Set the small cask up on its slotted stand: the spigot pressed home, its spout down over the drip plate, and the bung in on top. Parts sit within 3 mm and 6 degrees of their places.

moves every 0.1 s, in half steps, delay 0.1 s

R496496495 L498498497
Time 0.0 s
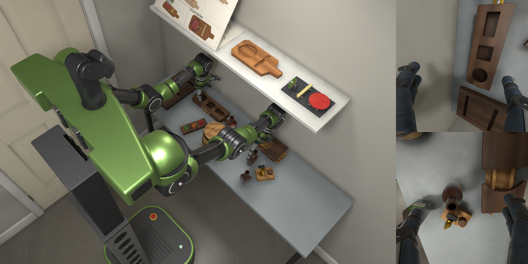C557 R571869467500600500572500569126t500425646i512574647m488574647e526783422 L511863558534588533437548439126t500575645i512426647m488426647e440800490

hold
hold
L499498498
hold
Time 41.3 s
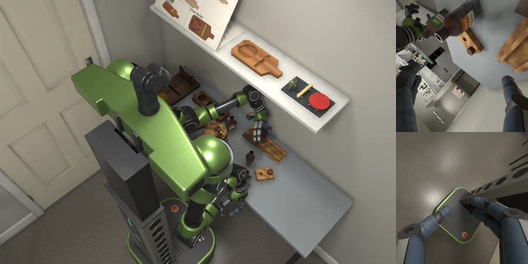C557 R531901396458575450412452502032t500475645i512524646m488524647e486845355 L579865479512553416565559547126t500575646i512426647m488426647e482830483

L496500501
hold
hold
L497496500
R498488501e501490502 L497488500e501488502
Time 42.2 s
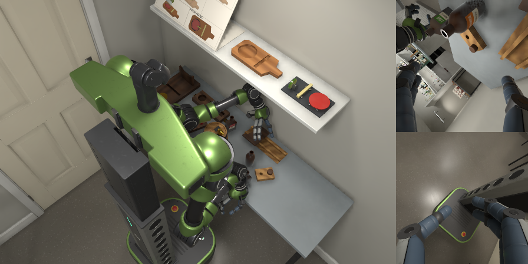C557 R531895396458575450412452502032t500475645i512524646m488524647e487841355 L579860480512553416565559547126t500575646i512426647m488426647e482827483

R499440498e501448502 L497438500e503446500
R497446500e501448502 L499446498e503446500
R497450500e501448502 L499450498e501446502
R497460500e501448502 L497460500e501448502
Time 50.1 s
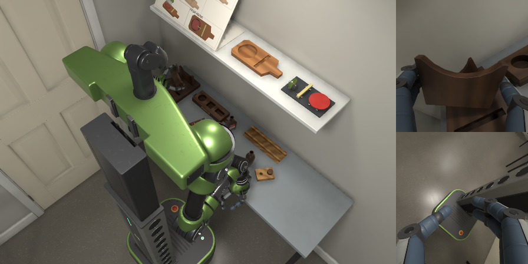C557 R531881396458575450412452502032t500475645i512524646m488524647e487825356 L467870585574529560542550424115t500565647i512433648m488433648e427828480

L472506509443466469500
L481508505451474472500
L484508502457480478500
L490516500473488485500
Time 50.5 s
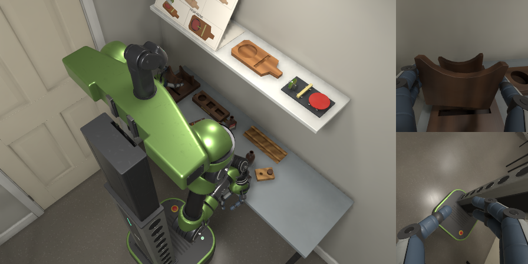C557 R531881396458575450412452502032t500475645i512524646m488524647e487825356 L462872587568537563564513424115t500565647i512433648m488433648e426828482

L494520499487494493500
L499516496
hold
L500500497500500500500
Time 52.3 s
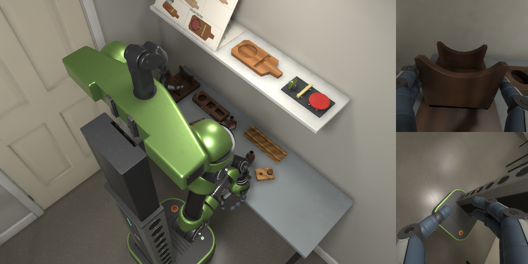C557 R531881396458575450412452502032t500475645i512524646m488524647e487825356 L462880587568540562567502426115t500565647i512433648m488433648e425827485

L500510497
L502508496
L505504496497498500500
L505502496496498498500
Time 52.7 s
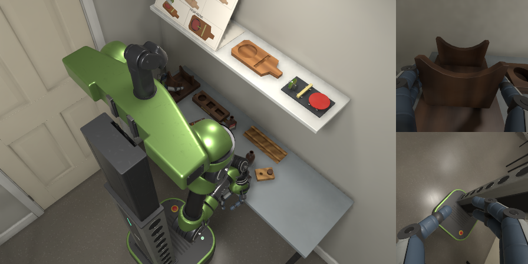C557 R531881396458575450412452502032t500475645i512524646m488524647e487825356 L462882587568540562567502426115t500565647i512433648m488433648e425826487

L506500498498500497500
L503500500501500494500
L500500497505500491500
L495500494512500486500
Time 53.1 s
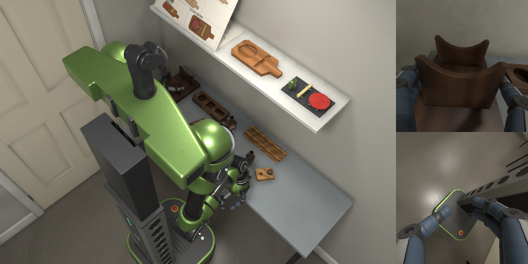C557 R531881396458575450412452502032t500475645i512524646m488524647e487825356 L463883587568539562567500426115t500565647i512433648m488433648e425826487

L490500490517500482500
L487502487520500480500
L487506487520500480500
L489510489517500482500
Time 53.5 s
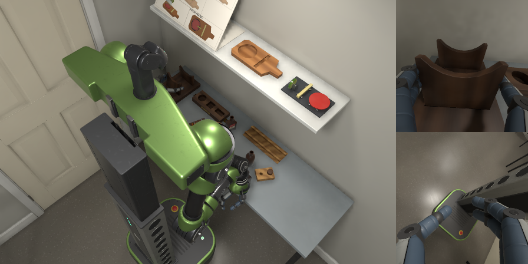C557 R531881396458575450412452502032t500475645i512524646m488524647e487825356 L461883586571527565568500426115t500565647i512433648m488433648e424826489

L491510492512500486500
L492510493
L495510494
L496510495502500499500
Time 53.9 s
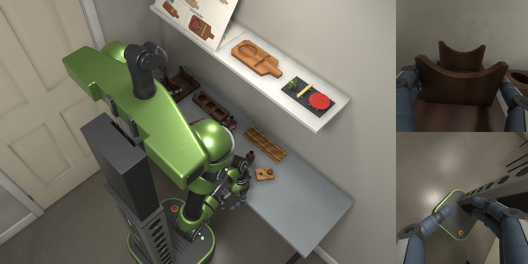C557 R530881396458575450412452502032t500475645i512524646m488524647e487825356 L460885585573515567568500426115t500565647i512433648m488433648e422824493

L498506497
hold
hold
hold
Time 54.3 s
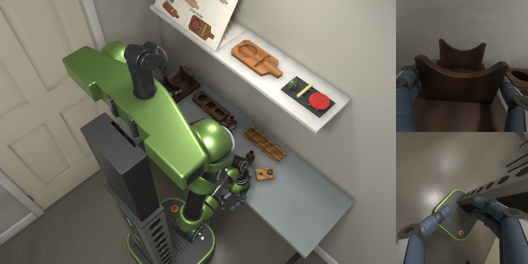C557 R531881396458575450412452502032t500475645i512524646m488524647e487825356 L459886584573514567568500426115t500565647i512433648m488433648e421823495

L500500497t500486503i500514503m500514503
Lt500501500i500500501m500500501
Lt500501500i500499500m500498500
Lt500502500i500498500m500498500
Lt500502501i500499501m500498501
Li500499501
hold
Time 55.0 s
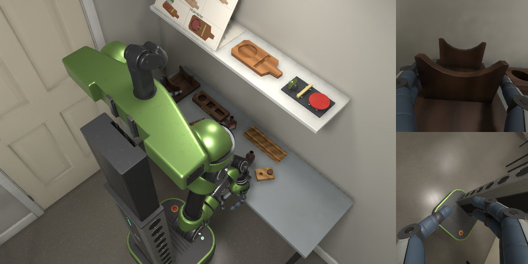C557 R531881396458575450412452502032t500475645i512524646m488524647e487825356 L459886584573515567568500426124t500570647i512429648m488428648e421823495

Lm500501500
R502496503504502499500t500491500i500509500m500508500
R504490515509506498500t500483500i500517500m500517500 L498498497i500501500
R509482534519510498500t500476500i500524500m500524500 L495498494
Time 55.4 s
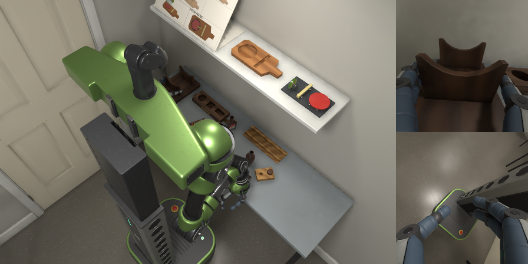C557 R531881396458576451412452502041t500470646i512528647m488528647e487825356 L459886584573515567568500426124t500570648i512428648m488429648e421823495

R515470555529516495500t500474500i500527500m500527500 L494498492i500502500
R521460572539520495500t500474500i500528500m500528500 L493498491i500501500
R525454582544522494500t500476500i500523500m500523500 L490496490
R527450588546520494500 L490496490
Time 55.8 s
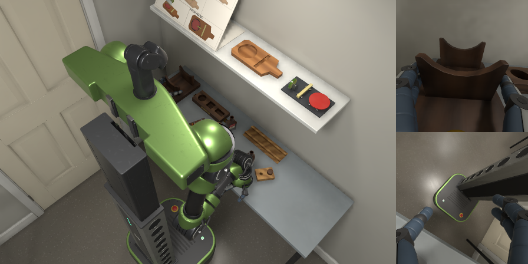C557 R533876405456583466411454502096t500443646i512556647m488556648e487826358 L459886584573515567568500426124t500570648i512430648m488429648e421824494

R529448589546520494500t500490499i500510499m500510499 L490496490
R529446589546518494500 L493496491t500502499i500499499m500499499
R527446588545516496500 L493496491t500504499i500498499m500498499
R527446588543514497500 L493496491t500504498i500497499
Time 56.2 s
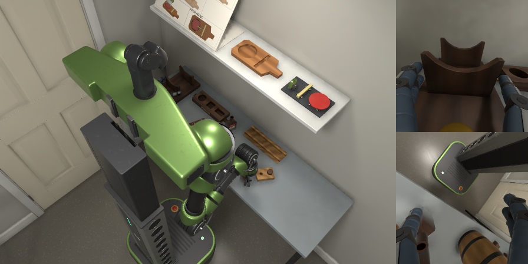C557 R538868422456590496410456500126t500425645i512573647m488573647e489827362 L457886582573515567568500426124t500570647i512430648m488429648e421824492

R527446588543514497500 L493496491m500498499
R526446589543512497500 L493496491t500502499
R523448588542512498500 L492496493i500499500
R520448591541510501500 L492496493m500499500
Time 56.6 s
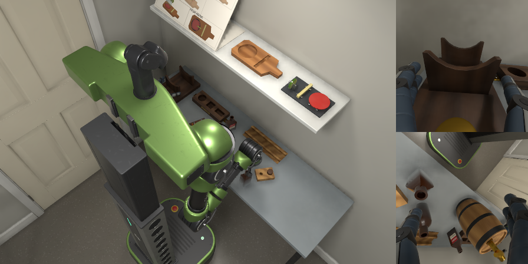C557 R543857441459588526409459496126t500425645i512574646m488574646e492829367 L456886581573515567568500426126t500575646i512427647m488427647e421825490

R517448591541510501500 L492496493
R516448592541508504500 L494498492
R513448591539508505500 L494498492
R511450593541506507500 L493496491
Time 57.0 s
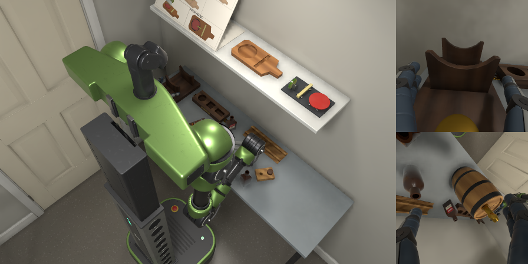C557 R546849456460580546409459492126t500425645i512574646m488574646e497830371 L455885580573515567568500426126t500575645i512426647m488426647e421825489

R508450595539506508500 L493496491
R505452595539506511500 L494496492
R501452596537504512500 L494496492
R498454595537504515500 L494496492
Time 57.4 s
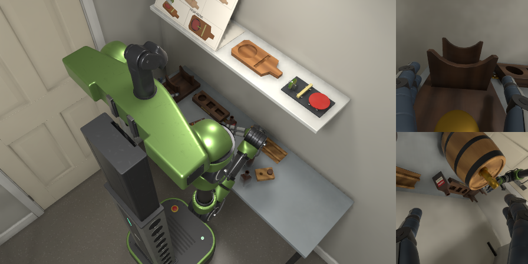C557 R547840474459565564411457486126t500425645i512574646m488574646e502830376 L453885579573515567568500426126t500575645i512426647m488426647e421826488

R496456596538504516500 L495496491502500499500
R492456597536504517500 L497496492
R489458597536504520500 L497494492
R485458598534504521500 L497492492502500499500
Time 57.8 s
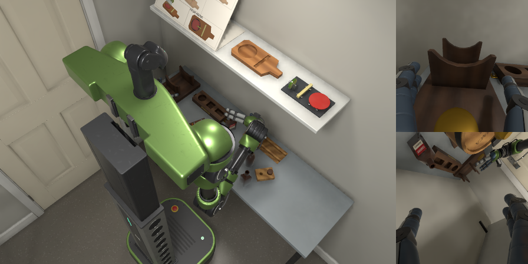C557 R546830494454542578415452476126t500425645i512574646m488574646e507830382 L453885578573514567568500426126t500575645i512426647m488426647e421826487

R483460599534504524500 L497492490
R480462599532504528500 L500492490503502498500
R478464598531506529500 L500490490
R475466598530506532500 L501488492503500498500
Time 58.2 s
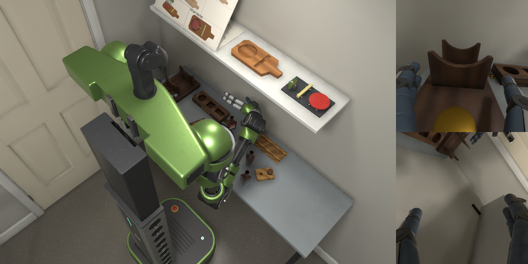C557 R543823513451518585423445468126t500425645i512574646m488574646e511830389 L452884577573513567567500426126t500575645i512426647m488426647e421826485

R470468599531506534500 L503486490503500498500
R468470599531506537500 L505484491505500496500
R466472597529508541500 L507482489506500495500
R467472594527508548500 L509480488506500495500
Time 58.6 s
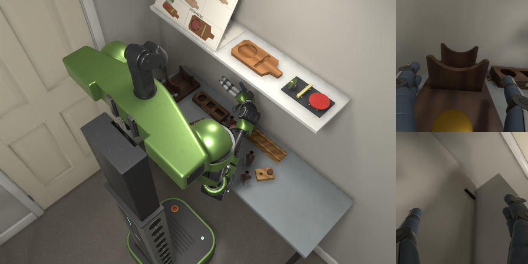C557 R538817531453492588435436459126t500425645i512574646m488574646e514828398 L453882576573510567567501426126t500575645i512426647m488426647e422827483

R469472587526510556500 L511480489506502495500
R476474577525510562500 L511478489508502497500
R483478563522512567500 L513480490509500495500
R490484546516510556500 L510484490506500495500
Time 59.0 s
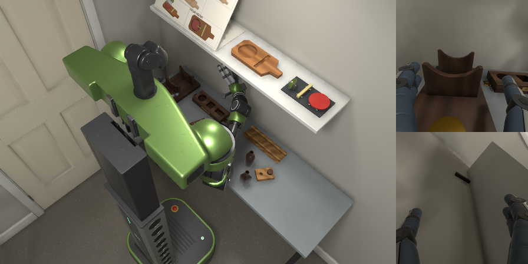C557 R533811547466464587457424451126t500425645i512574646m488574646e515825407 L455878574574506567567502426126t500575645i512426647m488426647e423828481

R496490524509506534500
hold
L500496497
hold
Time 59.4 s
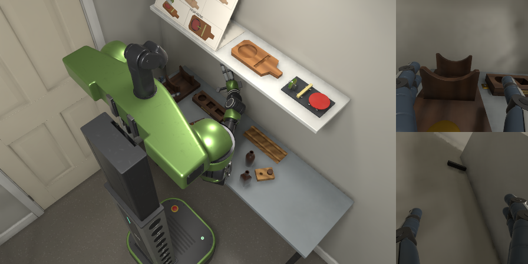C557 R532809552477454586471419449126t500425645i512574646m488574646e515824412 L456877573574503567567502426126t500575645i512426647m488426647e423828479

hold
hold
hold
R501496494
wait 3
